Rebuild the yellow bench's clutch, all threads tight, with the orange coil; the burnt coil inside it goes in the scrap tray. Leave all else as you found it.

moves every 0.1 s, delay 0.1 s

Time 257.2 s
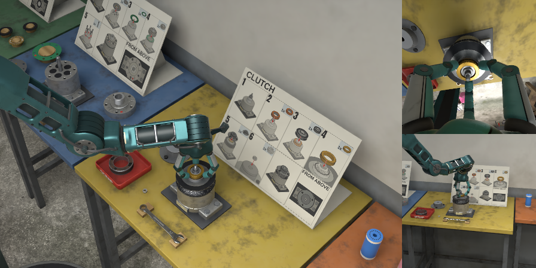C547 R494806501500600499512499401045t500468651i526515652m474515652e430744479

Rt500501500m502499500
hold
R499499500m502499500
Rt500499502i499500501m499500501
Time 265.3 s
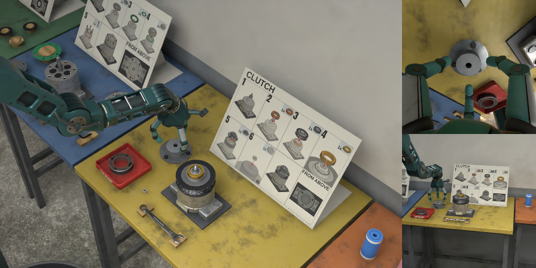C547 R477827550500600499446499416077t500452652i540523652m459524652e414751501

R500500499
hold
hold
hold
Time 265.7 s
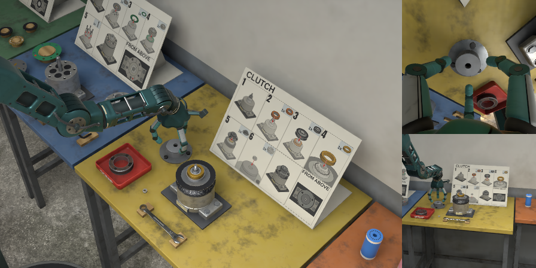C547 R477827549500600500446500416077t500452652i540523652m459524652e414751501

R501500501
hold
hold
hold
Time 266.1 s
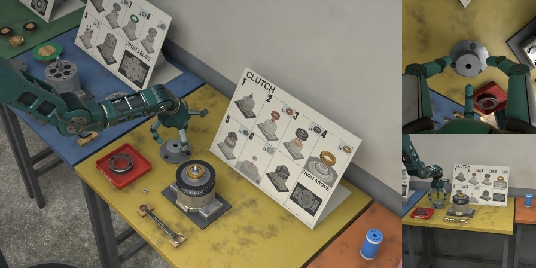C547 R477827550500600500446500416077t500452652i540523652m459524652e414751501

R500508500t500505500i496498500m504498500
R500515500
R501518501500499500500t500503500
R502516501t500513497i484490496m516491496
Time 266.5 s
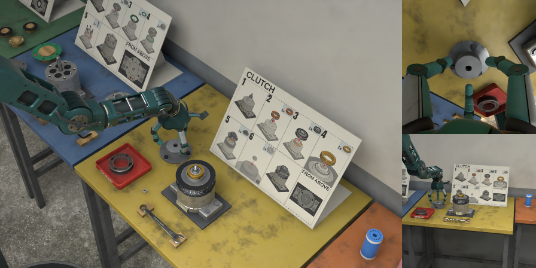C547 R477830550500600500446500416072t500456652i538522652m461522652e415750502

R501511500t500504499i496497499m504497499
Rt500499501i502501501m499501501
Ri506504502m495503502
Rt500496501i505503501
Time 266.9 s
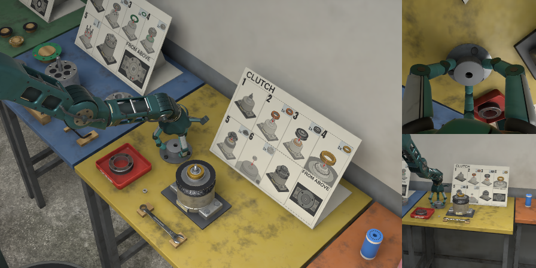C547 R478835550500600500447500415060t500461652i533519651m466519651e418747504

Rt500503500i498499500m502499500
Rt500506500i495497500m505497500
Ri496497500
Rt500506500i496497500m505497500
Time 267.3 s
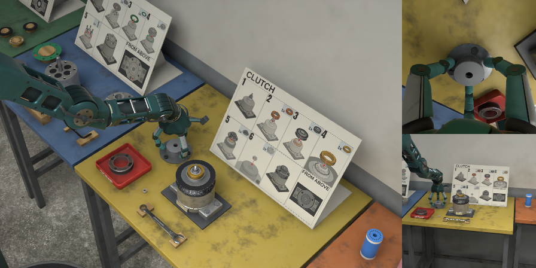C547 R478835550500600500447500415063t500461653i534520653m465520653e418747504

Rt500503500i495497500m501500500
Rt500501500i499499500
Rt500507498i492496498m509495498
Rt500514495i485491494m517490494
Rt500519493i478488491m523486491
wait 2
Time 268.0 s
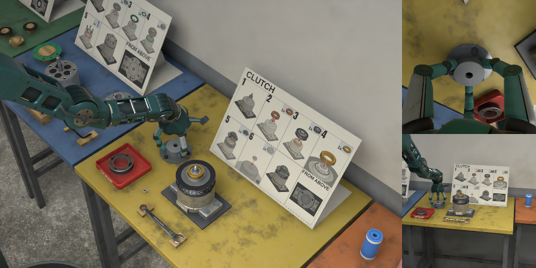C547 R478835550500600500447500415054t500466652i530518652m468518652e418747504

hold
R500499500
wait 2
R500490499
R501480498
R502465494
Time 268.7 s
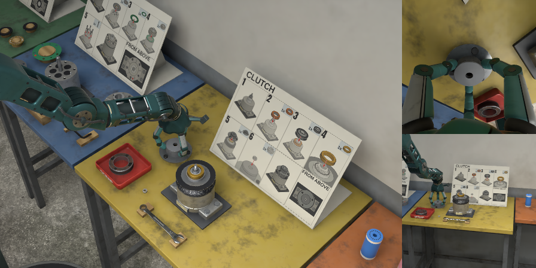C547 R478833550500600500447500415054t500466652i530518652m468518652e417748503

R503453490
R504447487
R504446487
R505446487500500501500
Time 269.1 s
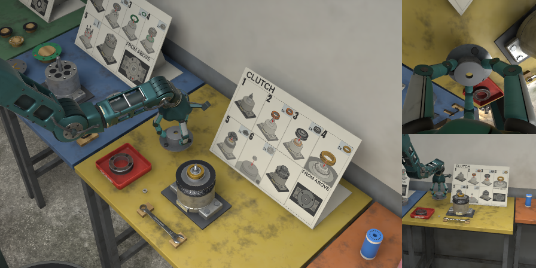C547 R479814545500600500447500415054t500466652i530518652m468518652e412753498

R506448486
R507456481
R509467474
R513480463
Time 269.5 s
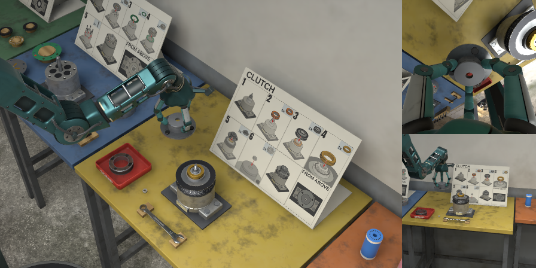C547 R481795538500600500447500416054t500466652i530518652m468518652e414753496

R515491455
R516498451
R517501449
R517502449
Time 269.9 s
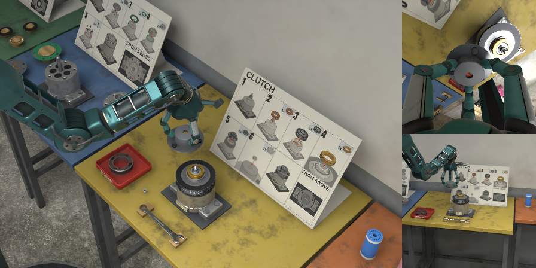C547 R487791519500600500447500415054t500466652i530518652m468518652e417753488

R516501452t500516495i479489492
R512500464i479489492
R506500479i479489492
R502499492i479490492
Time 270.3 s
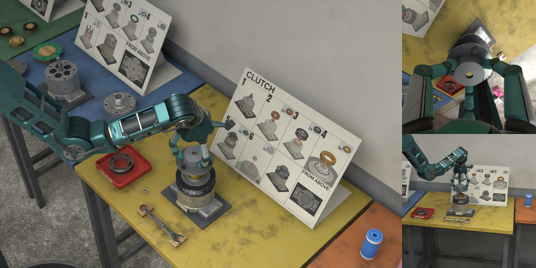C547 R493793502499600501447500415054t500466652i530518652m468518652e420752480

Ri479490492
Ri479490492
Ri479490492
R500500500i479490492
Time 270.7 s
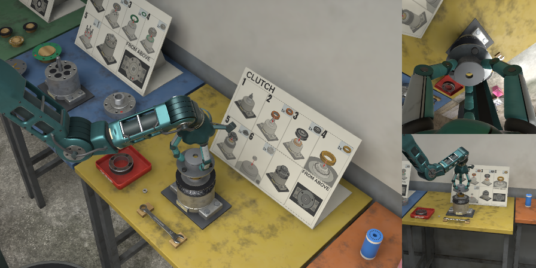C547 R493792501500600500447500415054t500466652i530518652m468518652e421751480

R500504500i479490492
R500508501i479490492
R500513501i479490492
R500515501i479490492
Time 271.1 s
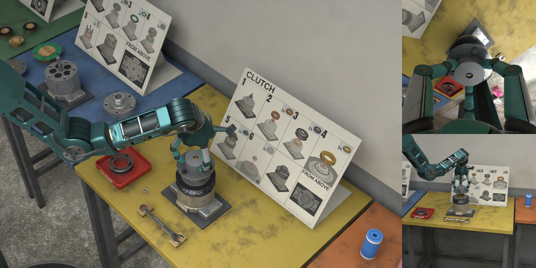C547 R494795501499600500447500415054t500466652i530518652m468518652e420752480

R499516500i479490492
R500514500i478490492
R500512500i478490492
R499510500i478490492
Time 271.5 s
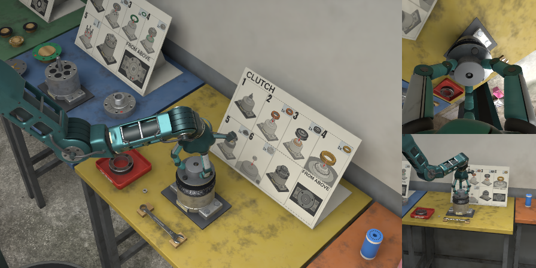C547 R494802501499600500447500415054t500466652i530518652m468518652e419752480

R499509500i478490492
R500508500i478490492
R500504500i478490492m523487491
Ri478490492m522487491
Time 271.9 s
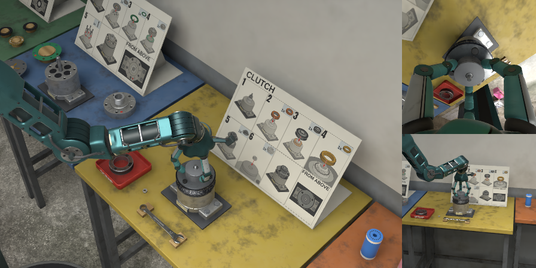C547 R494806501500600500447500415054t500466652i530518652m468518652e419753480

Ri478490492
Ri478491492
R500503499t500512496i483493494m517490494
R500502500500499500500t500504499i494497499m506497499
Rt500499500i501500500m499500500
R500501500t500499500i501501500
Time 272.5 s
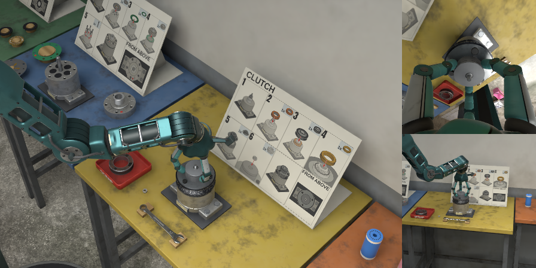C547 R494806501500600500447500415055t500465652i530518652m468518652e419753480

Rt500498500i502501500m499501500
Rt500498500i502501500m499501500
R500499500t500494500i505503500m496502500
R500491500t500492500i506504500m493504500
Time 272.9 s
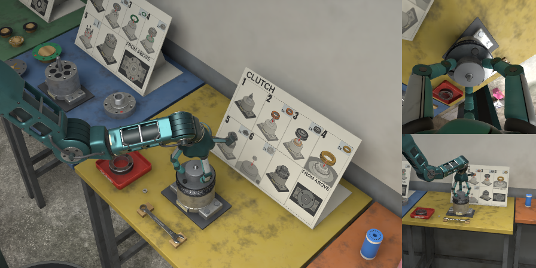C547 R494806501500600500447500415059t500463652i533519652m466520653e419753480

R500482500m495503500
R500474500500501500500
R500471500
R500479500
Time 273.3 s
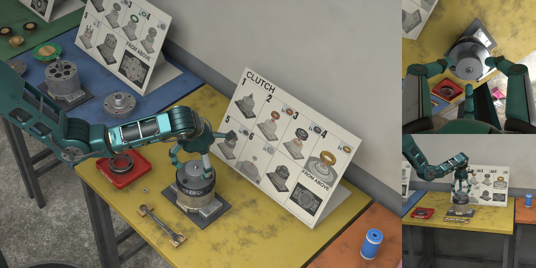C547 R494799501500600500447500415073t500455652i538522652m461523653e419752480

hold
hold
hold
hold
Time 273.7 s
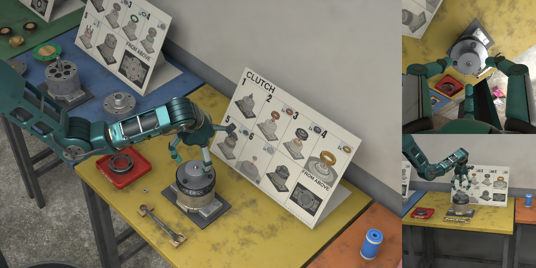C547 R494794501500600500447500415073t500455652i539522652m460523653e420752480

Rt500499500
Rt500494502i506503502m495503502
Rt500482503i516509503m484509503
Rt500470502i527516502m474515501
Rt500471499i528516498m472516498
Rt500478497i520512497
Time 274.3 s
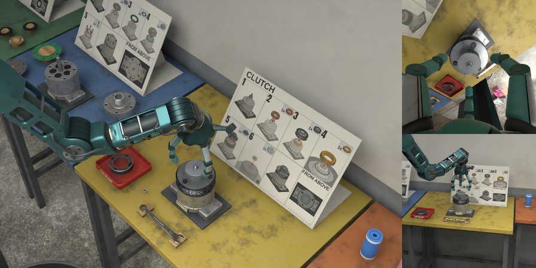C547 R494794501500600500447500415106t500438655i553531656m447531656e420752480

Rt500488497
hold
hold
hold
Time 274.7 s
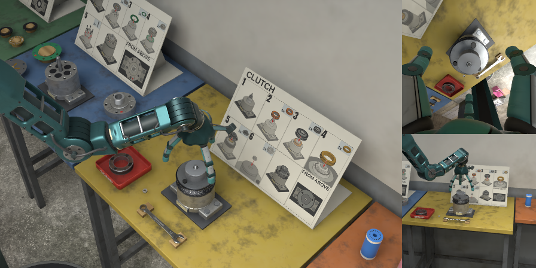C547 R494794501500600500447500415148t500416652i573542653m428542653e420752480

R478500505500497500500t500506501i498499500m502499500
R457499509500493500500t500514501i493496500m507496500
R446500511500491500500t500513500i490494500m510494500
R445499512500491500500t500509499i491495499m509495499
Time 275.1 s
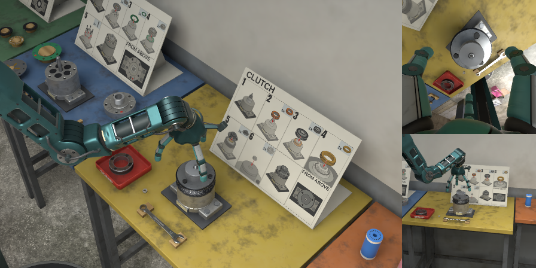C547 R485794503500600500451500413144t500421653i570540653m430540653e414756480

R446501512500491501500t500505499i491495499m509495499
R450504511500491501500t500505500i491495500m509495500
R461513508499491501500t500505500i489494500m511494500
R471524506499491501500t500506500i489494500m511494500
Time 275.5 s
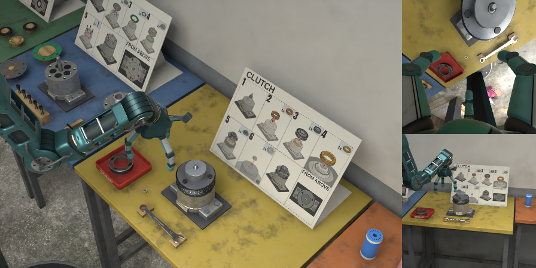C547 R463794508501600500462501407118t500432652i558534652m442533652e397763480

R484537504500491501500t500507500i490494500m510494500
R493547502501491501500t500508500i490494500m510494500
R498552500500491500500t500508500i489494500m511494499
R500553499500491500500t500508500i490494496m510494495
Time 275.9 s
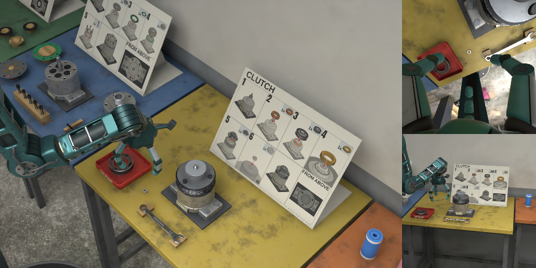C547 R455809510500600500475500403094t500440652i546527652m454526652e388765479

R500554499500491500500t500508500i490494491m510494490
R501550500501492499500t500509500i490494486m511494485
R500536500501494499500t500512496i490494488m510494489
R499521500500496499500t500512492i490494493m510494494
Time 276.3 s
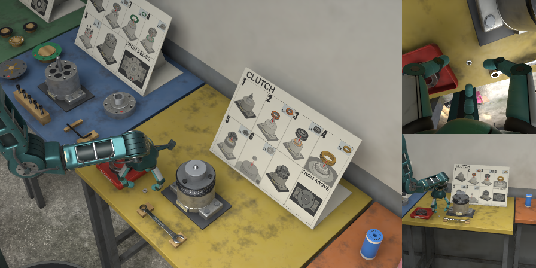C547 R455831510500600500488499401066t500450652i532519644m468518643e389764479

R500509500t500511488i491495497m509495498
R500502500t500512488i494497499m505497499
Rt500510491i495497499m505497499
Rt500508496i496498500
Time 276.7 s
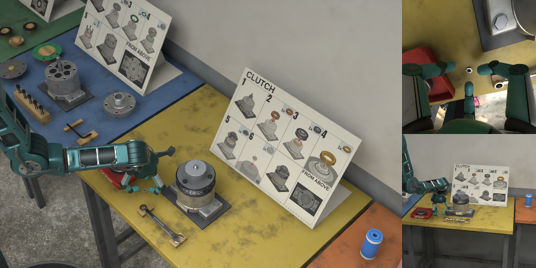C547 R455837510500600499491500400039t500465641i522513637m479512637e390764479

Rt500506499i497498500m503498500
Rt500505500
Rt500505500
Rt500503499i498499499m501499499
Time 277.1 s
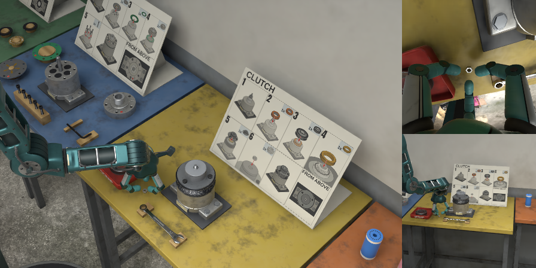C547 R455837510500600500491500400028t500475637i518510637m482510636e390764479

R500505500t500501500i499500500m501500500
R500511500501499501500t500501499i498499499m502499499
R500513499t500505498i493496496m507496496
R500513499t500502500i501500500m499500500
